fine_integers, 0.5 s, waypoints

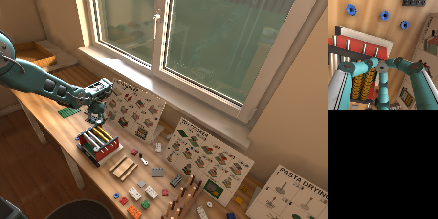R 473 95 131, 0 -1 -100, 88 -48 1, 19, tips 0 -20 152, 14 8 151, -15 9 152. Base. Camera -102 -514 918, 72 26 -64, 41 -91 10
47303,9491,13076,26896,15981,-85,1868,0,-2005,15223,1357,784,15124,-1489,859,15206,0,0,0

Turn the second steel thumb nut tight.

47159,9609,13085,31369,-706,-68,380,0,-715,14643,-30,49,14362,30,6,14352,7,0,6
